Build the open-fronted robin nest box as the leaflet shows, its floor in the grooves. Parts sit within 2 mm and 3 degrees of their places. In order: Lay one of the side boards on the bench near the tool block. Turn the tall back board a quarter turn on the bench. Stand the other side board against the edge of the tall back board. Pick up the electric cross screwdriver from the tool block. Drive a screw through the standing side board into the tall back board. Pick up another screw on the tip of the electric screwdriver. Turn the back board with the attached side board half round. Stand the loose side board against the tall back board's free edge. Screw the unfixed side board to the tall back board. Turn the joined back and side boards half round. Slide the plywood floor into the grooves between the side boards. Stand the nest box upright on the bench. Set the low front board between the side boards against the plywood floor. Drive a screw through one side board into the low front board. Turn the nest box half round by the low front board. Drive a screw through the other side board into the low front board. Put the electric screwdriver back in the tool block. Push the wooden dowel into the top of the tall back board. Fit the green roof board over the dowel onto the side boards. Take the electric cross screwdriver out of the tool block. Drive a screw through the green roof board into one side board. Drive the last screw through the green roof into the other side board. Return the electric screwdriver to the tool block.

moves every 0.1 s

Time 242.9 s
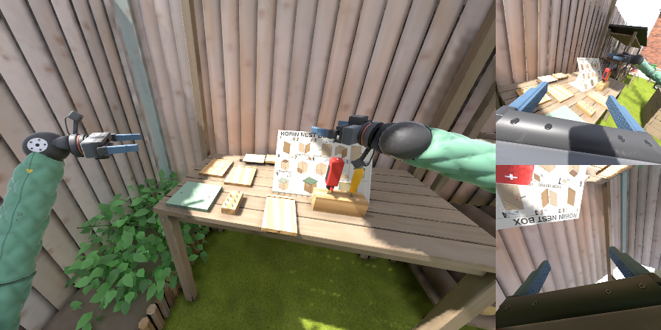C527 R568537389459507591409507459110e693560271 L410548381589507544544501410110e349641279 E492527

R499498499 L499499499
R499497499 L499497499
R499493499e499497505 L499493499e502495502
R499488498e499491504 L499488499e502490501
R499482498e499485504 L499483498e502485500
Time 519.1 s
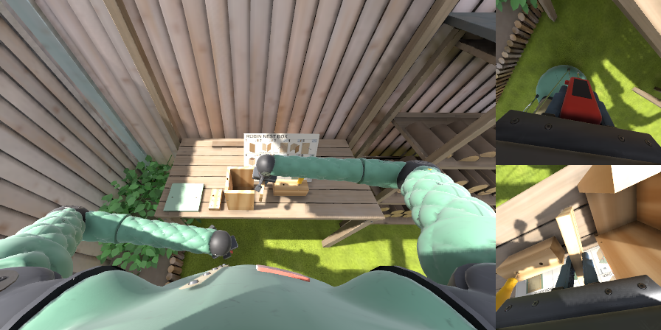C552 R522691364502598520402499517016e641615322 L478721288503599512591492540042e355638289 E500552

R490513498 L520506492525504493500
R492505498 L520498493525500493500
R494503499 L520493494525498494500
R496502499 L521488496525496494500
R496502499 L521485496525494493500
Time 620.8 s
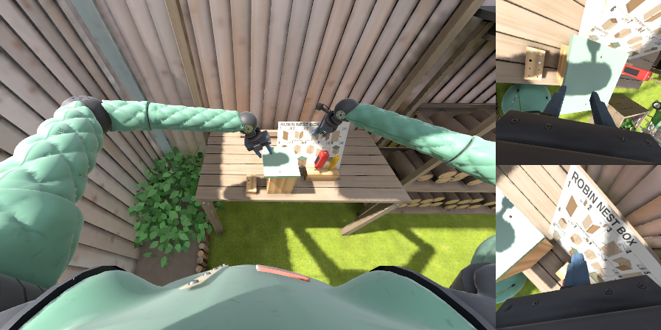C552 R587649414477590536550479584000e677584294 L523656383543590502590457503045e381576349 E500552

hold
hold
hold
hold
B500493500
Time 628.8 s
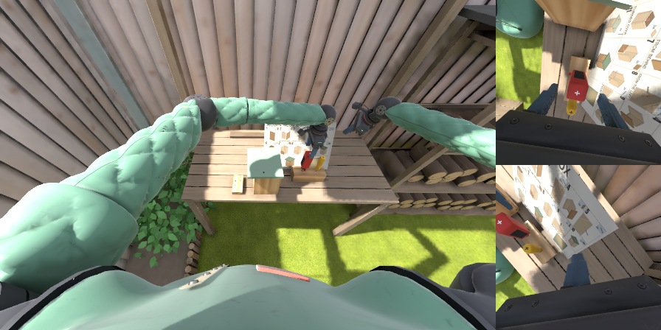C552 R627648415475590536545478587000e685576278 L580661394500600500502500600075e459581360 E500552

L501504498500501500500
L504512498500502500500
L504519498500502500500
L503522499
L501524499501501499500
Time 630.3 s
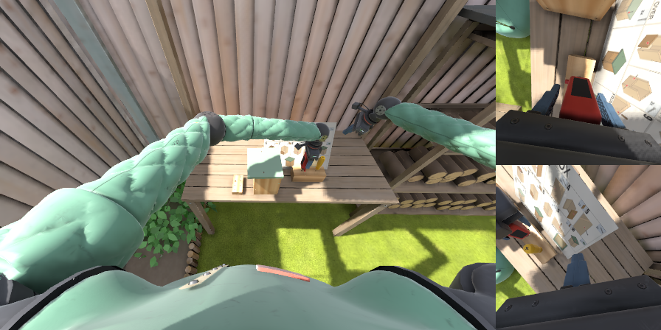C552 R627649415475590536545478587000e685576278 L582684393500600500505500600057e465594356 E500552

L499498499500500500460
L499498499500500500460
L499497499500500500490
L499490499501500500490
L499482499501500500490
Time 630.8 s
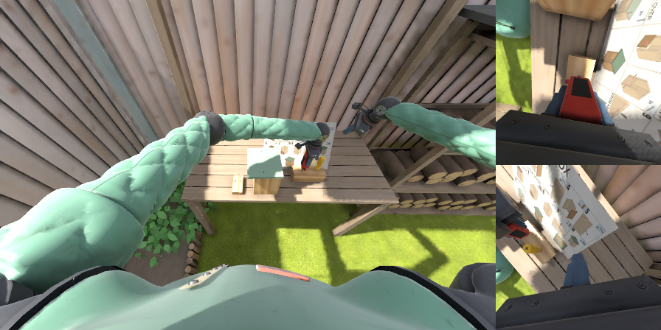C552 R627649415475590536545478587000e685576278 L582682393500600500505500600043e465593356 E500552

L499473499
L499467499e505486503
L499465499500500500500e507483504
L499464499
L499471499
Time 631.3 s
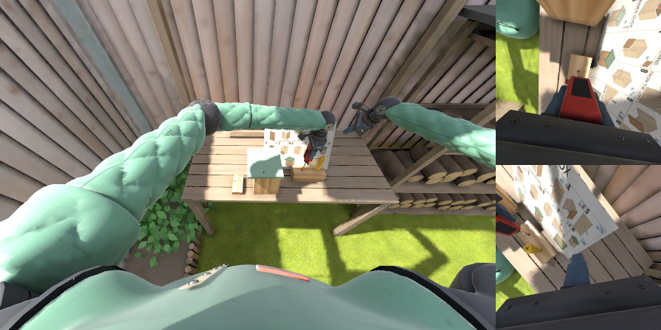C552 R627648415475590536545478587000e685576278 L582668393500600500505500600043e462585359 E500552

L499477499
L498487499
L499493499
hold
hold
L492485495504496503500
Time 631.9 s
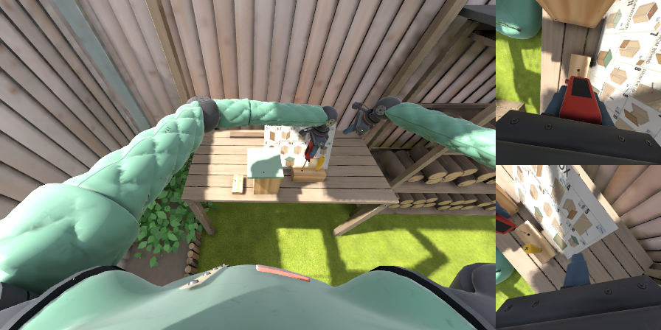C552 R627648415475590536545478587000e685576278 L582663393500600500505500600043e461582360 E500552

L484472491507493506500
L477459488510490509500e499469506
L472452485512487512500e501462506
L469448484514486513500e501460505
L468449485513486512500e501462504
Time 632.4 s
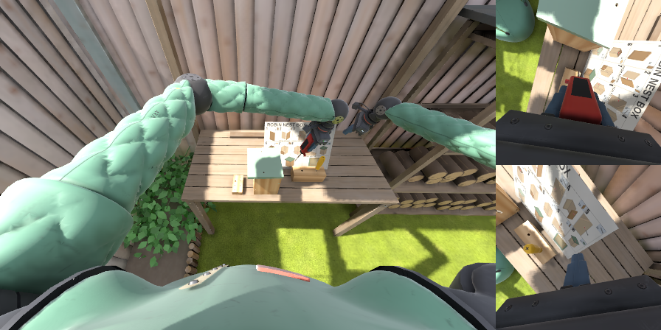C552 R627648415475590536545478587000e685576277 L572646388485598515490483598043e456565363 E500552

L465451487510487510500e495467503
Re496504507 L461455489506489507500e485473503
L456459492502491503500e472478503
Re496505508 L452465495498493499500e459487502
L449471498494496494500e447497501
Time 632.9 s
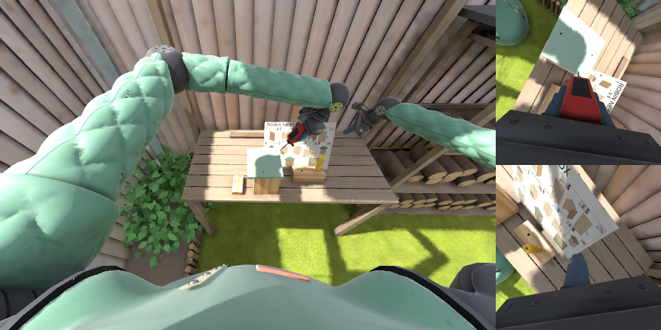C552 R627649415475590536545478587000e685576278 L550622383470593521473471592043e441550365 E500552

L448477501491499491500e439504498
L447481504488501488500e432511494
L449486505486502486500e433517490
L448486506485503485500e433519486
L448485506485503485500e435521482
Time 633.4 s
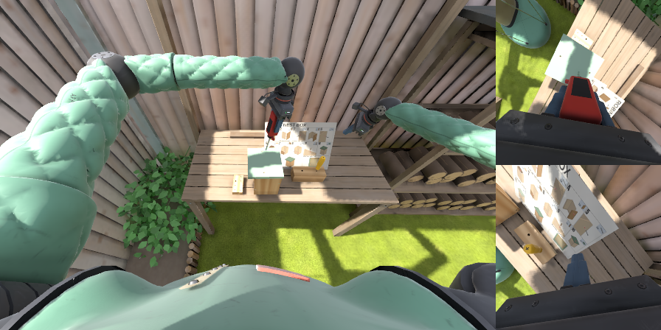C552 R628648415475590536545478587000e686576278 L525613385492600501470497595043e405554360 E500552

L448485506485503484500e439523479
L447485506485503484500e443520477
L446488505486503485500
L448491505487504486500
L449502503489505488500
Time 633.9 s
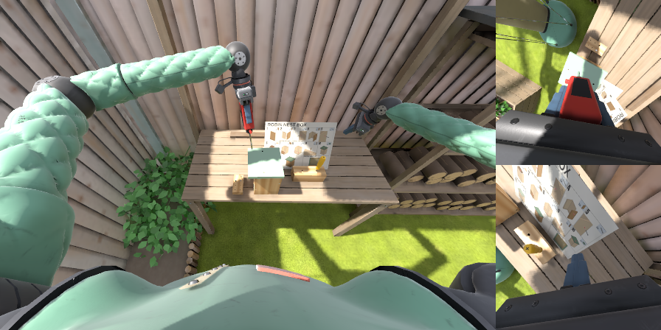C552 R628648415475590536545477587000e687576278 L498607388519595475480528594043e374564347 E500552

L453516501492506490500
L467533496498506495500e481522484
L481545492505506501500e493517492
L496552490509506505500e503516499
L504553490512505507500e511517504
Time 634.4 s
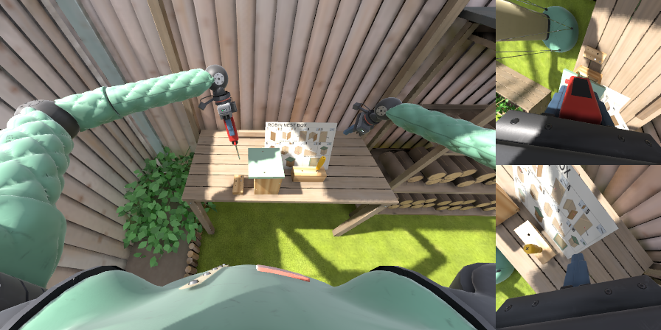C552 R629649415475590536545478587000e687576278 L484627386521594473492530595043e363574338 E500552

L508553489513505508500e514517506
L508553489513504509500e518517508
L508551489513504509500e520517509
L508550490513504508500e522518509
L506543491510504506500e519518507
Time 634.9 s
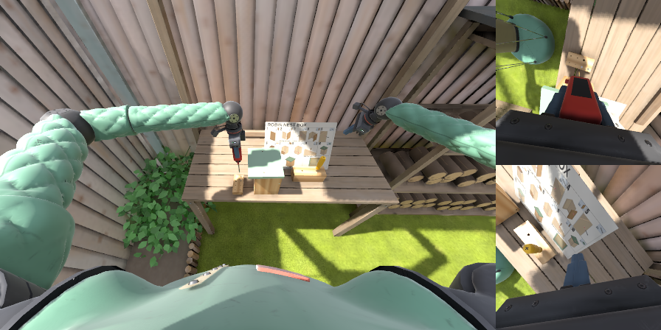C552 R628648415475590536545478587000e686576278 L489655381504600494497506600043e368582340 E500552

L504535494507503504500e516516505
L501524497e512513503
L500514498e509509502
L499508499
L499505499
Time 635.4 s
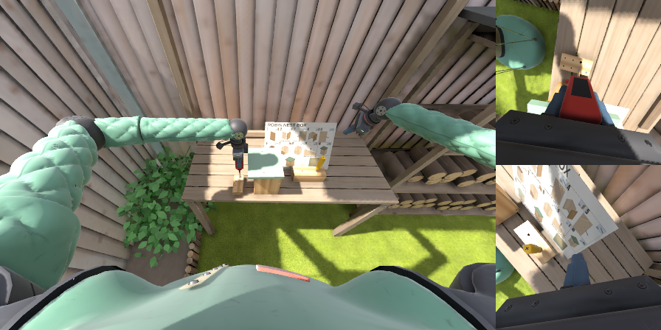C552 R628649415475590536545478587000e686576278 L490669380501600500500500600043e372588341 E500552

L499503498
L499503498
L499502499
L499501499
hold
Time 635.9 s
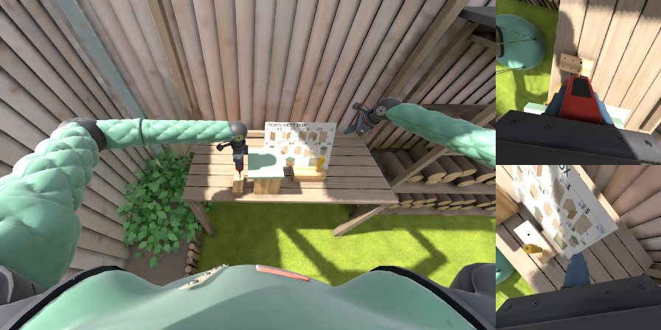C552 R628649415475590536545478587000e686576278 L490671380501600500500500600043e372589340 E500552

hold
L499498499
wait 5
L500498500
hold
hold
hold
L499501499
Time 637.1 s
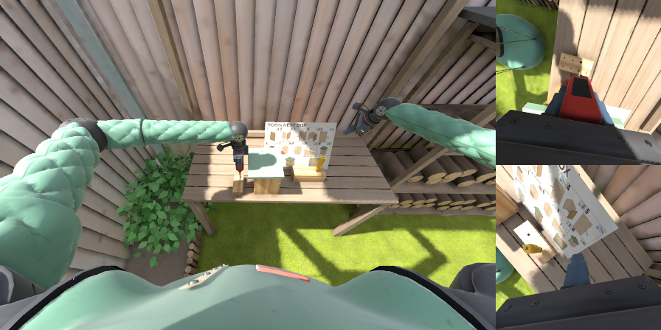C552 R628649415475590536545478587000e686576278 L490672380501600500500500600043e372589340 E500552

L499505500
L499507500
L498506500
L498504499
L499502499
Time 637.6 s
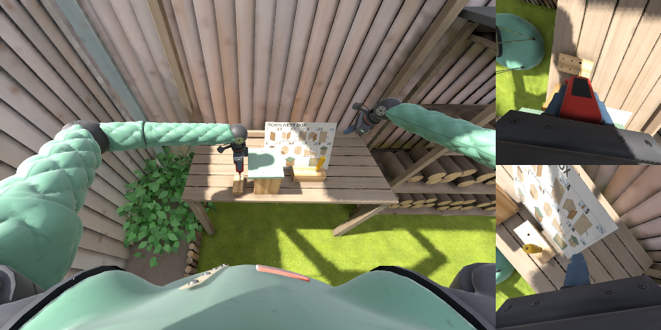C552 R628649415475590536545478587000e686576278 L490675381501600500499500600043e373591340 E500552

L499500499
L499499500
L498499499
L498499497
L499499496
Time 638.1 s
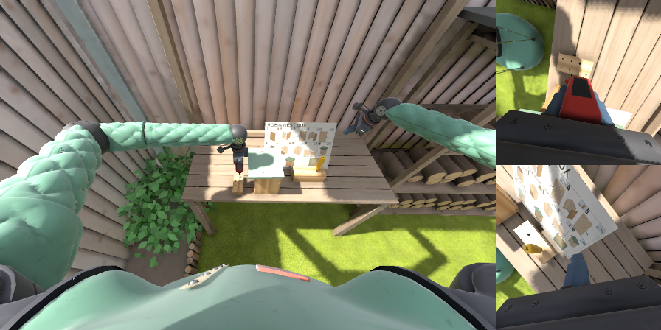C552 R628649415475590536545478587000e686576278 L490676381501600500499500600043e373591340 E500552

L501499497
L501499499
L501499500500500499500
L499500500
hold
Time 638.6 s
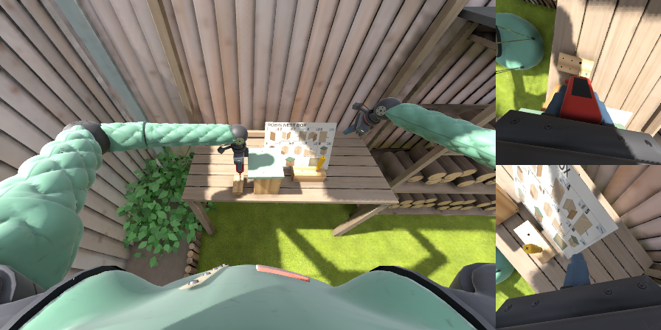C552 R628649415475590536545478587000e686576278 L490676381501600500500500600042e373592340 E500552

L498501499
L498503498
hold
L499501498
L499493499
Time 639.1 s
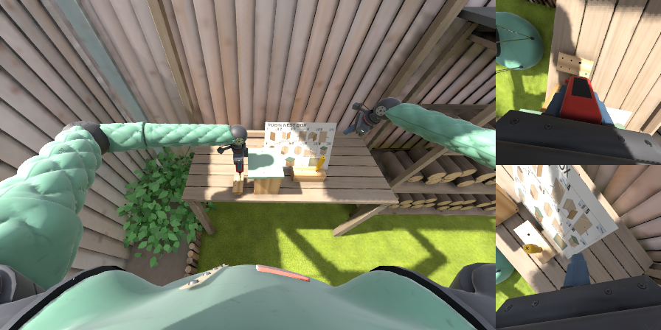C552 R628649416475590536545478587000e686576278 L490676381501600501500499600042e373592340 E500552

L499483499
L499474499
L499473498e502487506
L499473498
L500475498
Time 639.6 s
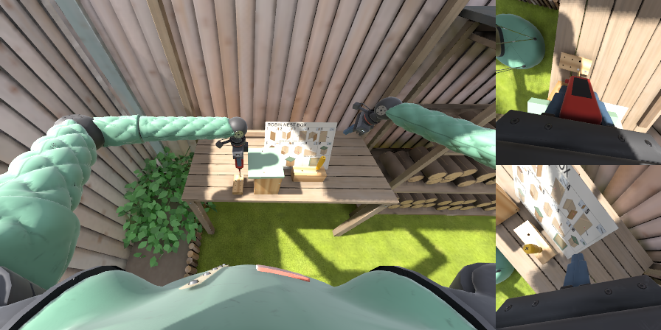C552 R628648415475590536545478587000e686576278 L490665381501600500500500600042e371586341 E500552

L499483499
L499493500
hold
hold
hold
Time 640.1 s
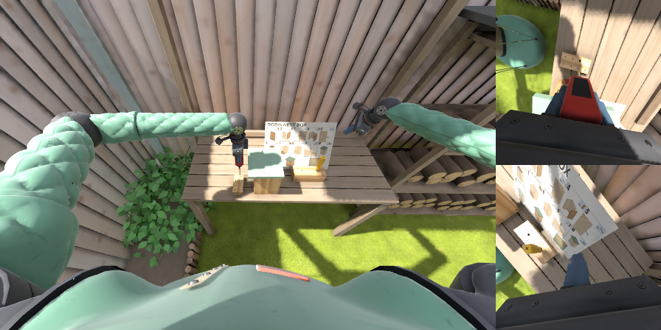C552 R628648415475590536545478587000e686576278 L490662381501600500499500600042e371584341 E500552

hold
L496497496495502501500
L494496495490504502500
L497498498494502501500
L502502500501500500500
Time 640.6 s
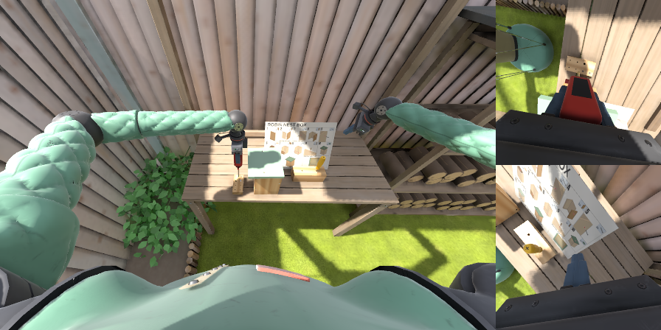C552 R628648415475590536545478587000e686576278 L489661380499600492503508600042e372584342 E500552

L504509501506498499500
L504513502508497498500
L501512501
L500509499
L499506499
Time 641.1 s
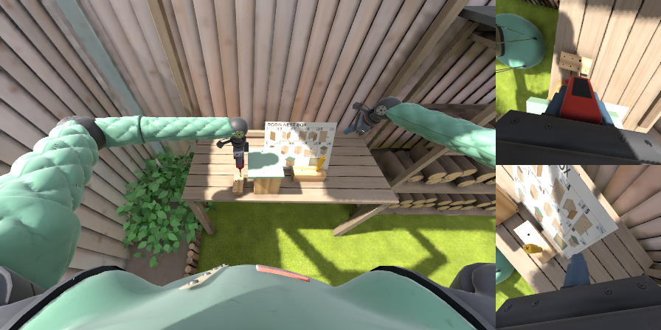C552 R628648415475590536545478587000e686576278 L491668381501600500500500600042e372588341 E500552

L499505499
L499504499
L499504498e506501503
L499502499
L499500499
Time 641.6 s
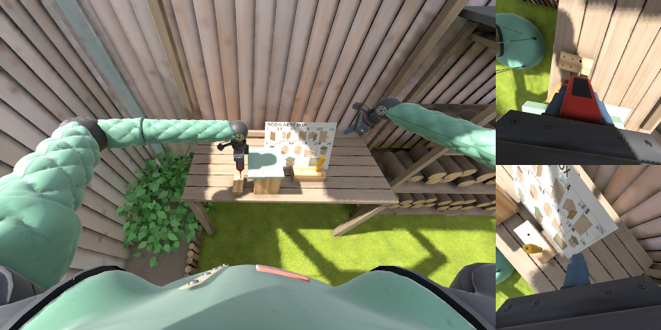C552 R628648415475590536545478587000e686576278 L491671381501600500500500600042e373589341 E500552

hold
hold
hold
L497502499
L496505499
L496506499
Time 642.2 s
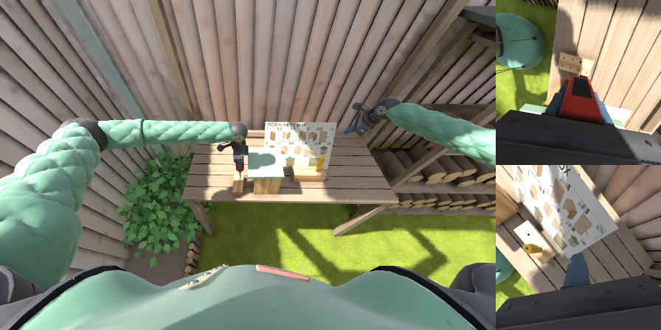C552 R628648415475590536545478587000e686576278 L490673381501600500500500600042e372590340 E500552

L497504499501500499500
L498504499
L499502499
L499500500
L499499500
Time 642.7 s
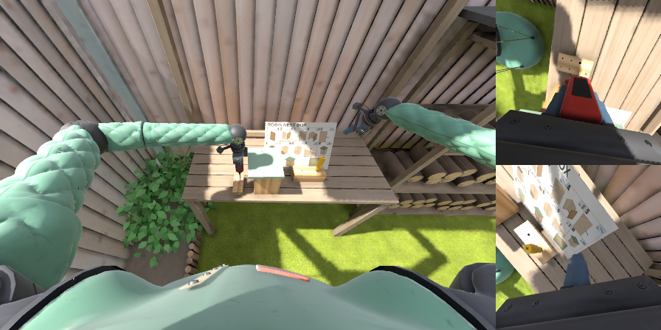C552 R628648415475590536545478587000e686576278 L490676381502600501500499600042e372591340 E500552

L498499499
L497499498
L497499497
L498499497
L500499497
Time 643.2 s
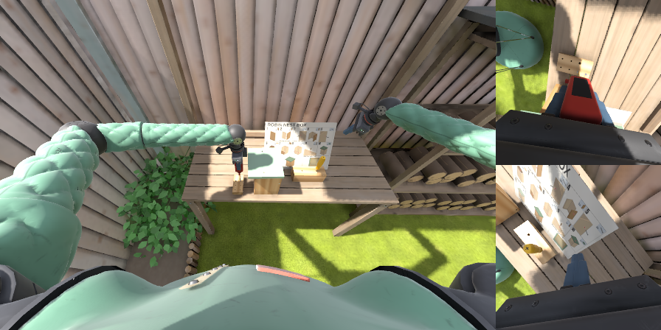C552 R628648415475590536545478587000e686576278 L489676381502600501500499600042e371591339 E500552

L501499497
L501499497
L501499498
L501499499
L501499500
